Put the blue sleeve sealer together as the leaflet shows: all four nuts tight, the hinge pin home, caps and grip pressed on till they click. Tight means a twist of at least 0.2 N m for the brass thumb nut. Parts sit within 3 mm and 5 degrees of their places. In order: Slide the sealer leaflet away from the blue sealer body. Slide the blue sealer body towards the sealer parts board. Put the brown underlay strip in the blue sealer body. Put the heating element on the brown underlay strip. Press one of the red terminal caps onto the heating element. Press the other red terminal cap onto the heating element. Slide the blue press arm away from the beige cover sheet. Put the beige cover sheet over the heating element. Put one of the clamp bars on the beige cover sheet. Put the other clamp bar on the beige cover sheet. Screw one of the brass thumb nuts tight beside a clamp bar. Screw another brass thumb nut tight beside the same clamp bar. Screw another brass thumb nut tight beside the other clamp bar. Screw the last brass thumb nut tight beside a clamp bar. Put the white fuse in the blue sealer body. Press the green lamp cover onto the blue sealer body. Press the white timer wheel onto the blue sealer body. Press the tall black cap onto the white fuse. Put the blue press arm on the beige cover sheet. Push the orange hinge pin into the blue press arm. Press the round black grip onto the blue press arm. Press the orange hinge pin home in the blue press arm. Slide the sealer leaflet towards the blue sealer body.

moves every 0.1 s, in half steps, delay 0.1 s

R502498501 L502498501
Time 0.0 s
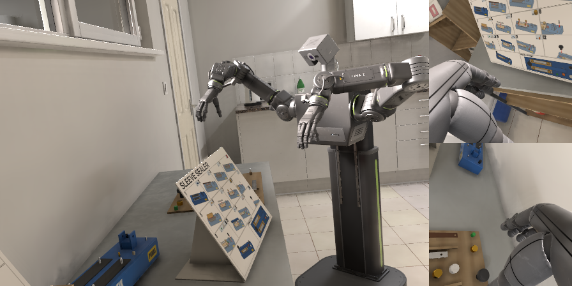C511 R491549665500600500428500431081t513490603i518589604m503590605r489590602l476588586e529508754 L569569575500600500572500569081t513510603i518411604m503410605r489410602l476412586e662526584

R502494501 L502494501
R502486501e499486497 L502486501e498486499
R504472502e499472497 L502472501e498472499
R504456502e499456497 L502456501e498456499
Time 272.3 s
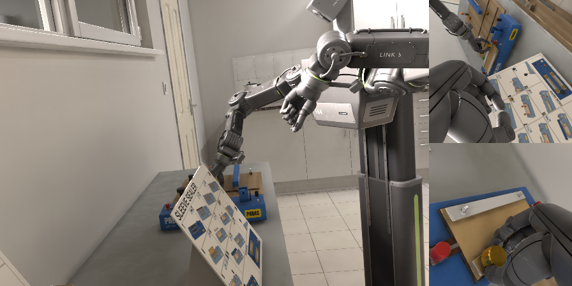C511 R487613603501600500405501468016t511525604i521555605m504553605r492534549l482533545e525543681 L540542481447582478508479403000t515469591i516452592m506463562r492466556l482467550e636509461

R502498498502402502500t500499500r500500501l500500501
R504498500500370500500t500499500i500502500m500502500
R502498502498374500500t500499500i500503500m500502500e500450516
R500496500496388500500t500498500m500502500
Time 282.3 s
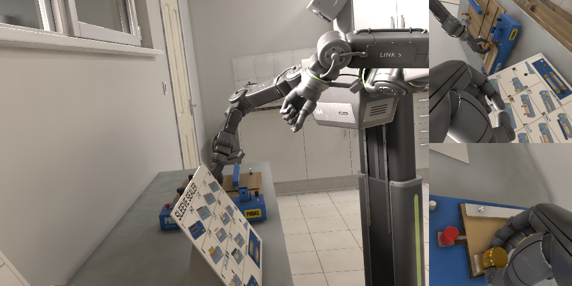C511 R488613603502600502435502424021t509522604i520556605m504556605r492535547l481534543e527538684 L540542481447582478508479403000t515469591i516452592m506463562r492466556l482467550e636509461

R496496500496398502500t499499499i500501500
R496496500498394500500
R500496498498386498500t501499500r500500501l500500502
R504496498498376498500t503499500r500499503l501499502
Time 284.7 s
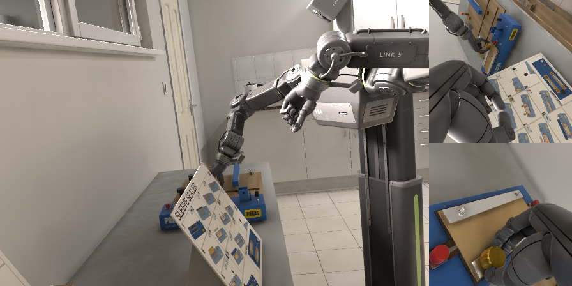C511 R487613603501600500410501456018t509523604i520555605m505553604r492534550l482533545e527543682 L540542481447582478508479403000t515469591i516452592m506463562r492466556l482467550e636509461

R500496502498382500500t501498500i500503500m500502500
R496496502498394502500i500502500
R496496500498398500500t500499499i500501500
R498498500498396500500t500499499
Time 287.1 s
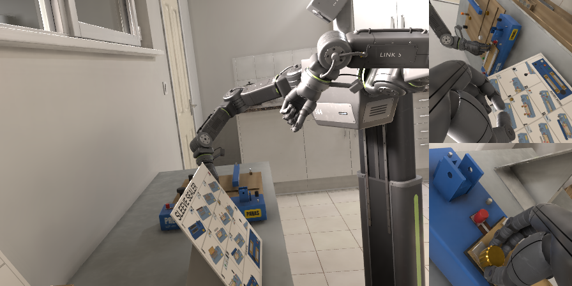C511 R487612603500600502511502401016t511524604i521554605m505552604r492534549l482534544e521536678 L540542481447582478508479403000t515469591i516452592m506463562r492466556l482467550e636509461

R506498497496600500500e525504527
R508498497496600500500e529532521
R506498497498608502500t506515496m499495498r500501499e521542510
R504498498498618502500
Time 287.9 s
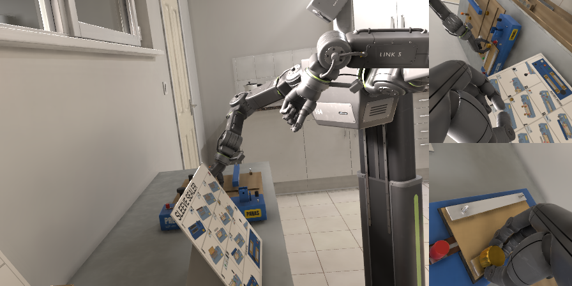C511 R487612603501600500407501463016t511524604i520554605m504552604r492535547l482535543e526543682 L540542481447582478508479403000t515469591i516452592m506463562r492466556l482467550e636509461

R504500498500390500500t500499500i500502500m500502500
R504500498500376498500t500499499i500502500m501503500e496450515
R502498500498382500500t500499499i500503500m501503500
R498496500496394500500t500498500i500503500m501503500
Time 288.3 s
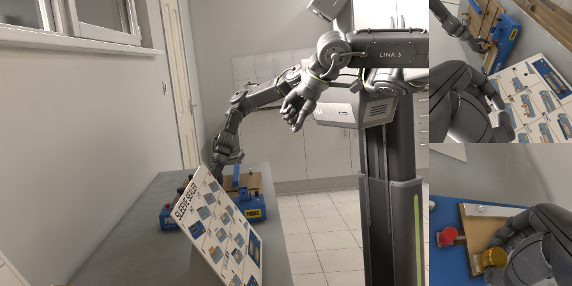C511 R488613603501600502433502426021t510522605i520556605m504555605r492535547l482535543e527539684 L540542481447582478508479403000t515469591i516452592m506463562r492466556l482467550e636509461

R496496500496398502500t500498500i500502500
R498496500498392500500
R502496498498382498500t501499500r500500501l500500501
R504496498498374498500t502500500m500501500r500499503l501498502
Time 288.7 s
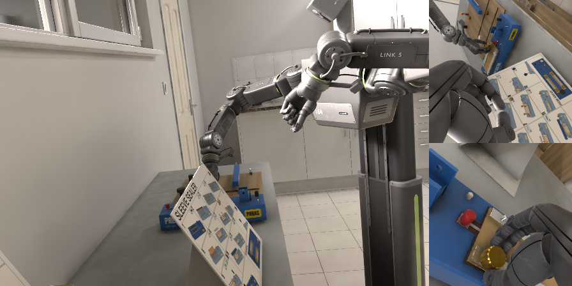C511 R487613603499600502490502401026t510520604i520559605m505558605r492535547l482535543e523536681 L540542480447582478508479403000t515469591i516452592m506463562r492466556l482467550e636509461

R504496496498370498500t503505500i499495500m500496500r500499508l500498507e453528421
R504498498500368498500
R506498499500400498500i500494500e457504424
R504498502502480498500t501501500i500499500m500501500
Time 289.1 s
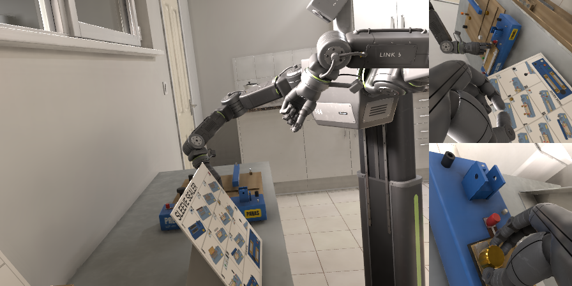C511 R487612602499600500561500421021t512522604i520556606m505555605r492534554l482532549e516540670 L540542481447582478508479403000t515469591i516452592m506463562r492466556l482467550e636509461

R504498504502560500500t500507498i500497499m500499499l501500500
R502498504502612500500t500513496i499494498m500496498r500500497l501500498
R503498506500626500500t501515496i499493498m500494498
R502498504500626500500t504514496l501500498e540470564
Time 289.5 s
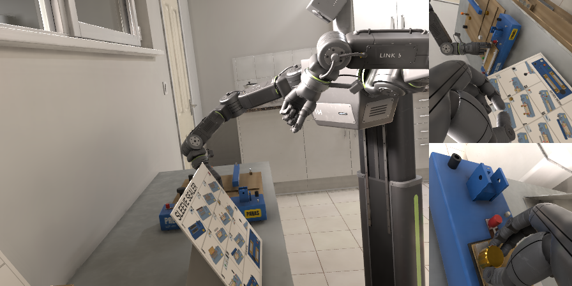C511 R487612602499600501551501414018t511524604i520554605m505554604r492534555l482533550e517539672 L540542480447582478508479403000t515469591i516452592m506463562r492466556l482467550e636510461

R504498502500620500500i499492498m500495499r500500498l501500498
R504498500498610500500i498491497r500500498
R508498499496600500500t505513496r500500498l500500498e526500529
R508498497496598500500r500500498l500500498e529528523
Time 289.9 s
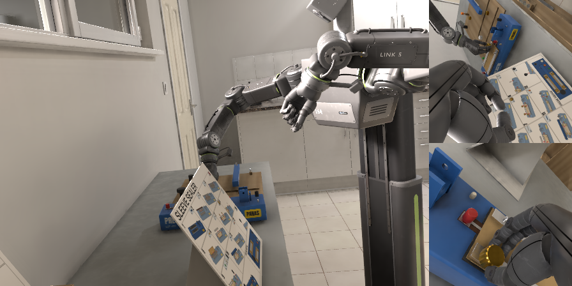C511 R487613603500600502481502402016t510525604i520554605m505552604r492534551l483533547e523534681 L540542480447582478508479403000t515469591i516452592m506463562r492466556l482467550e636509461

R506498499498608500500e526546513
R504496498498622502500t507514496r500500498l500501498
R504496498498632504500
R504496496499610506500t504509498i499495499m500497499
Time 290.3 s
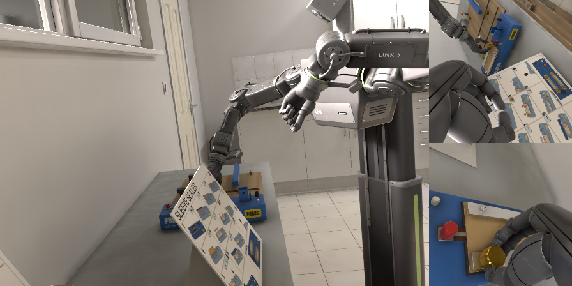C511 R487613603502600501428502431016t510525604i520554605m505552604r492534549l483533545e527539684 L540542481447582478508479403000t515469591i516452592m506463562r492466556l482467550e636509461

R502496496498530504500t500502500i500499500m500499500r500500501l500499501
R502498496500446502500t499499500i500501500m500501500l500499501
R504498498500390500500t501499500i500502500m500502500
R504498500500376500500t501499500i500502500m500502500e493446513
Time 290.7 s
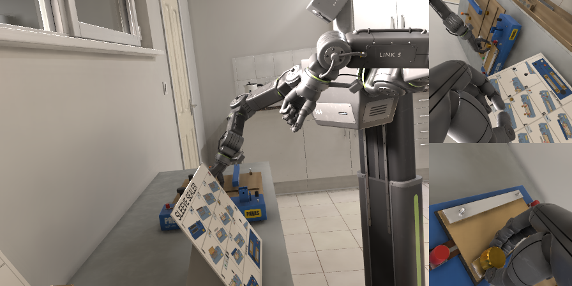C511 R487613603501600501410501455018t509523604i520554605m505553605r492534549l482533545e527544682 L540542481447582478508479403000t515469591i516452592m506463562r492466556l482467550e635509461

R500496500498384500500t501498500i500503500m500502500
R498496500498394500500
R496496500498398500500
R500496500498392500500
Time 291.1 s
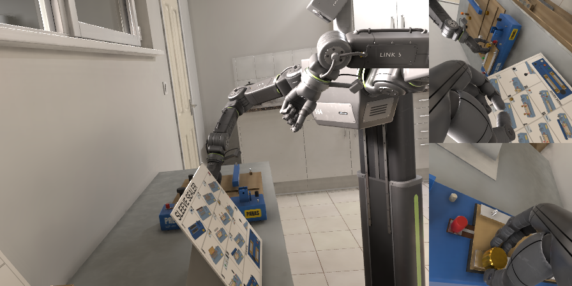C511 R487613603501600502461502408023t510521604i520558605m505556605r492534550l482533545e525536683 L540542481447582478508479403000t515469591i516452592m506463562r492466556l482467550e636509461

R502496498496384498500m500501500
R504496498496374498500t501500500m500502500r500500502l500500502
R504498498498370498500t503505500i500495500m500496500r500500506l500500505
R504498498500366498500e447522405
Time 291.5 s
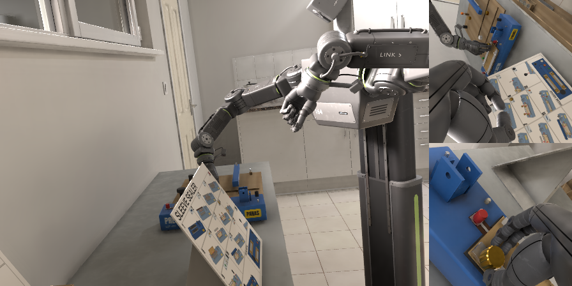C511 R487612603499600501526501403025t510521604i520558605m505557605r492534550l482532545e521538677 L540542481447582478508479403000t515469591i516452592m506463562r492466556l482467550e636509461

R506498499500384498500i500495500
R504496500502424498500t500502500i500499500m500501500e467498437
R504498502502464500500t500508498i500496499m500499499r500500499l500501499
Rt500514496i499494498m500497498r500500497l501500498
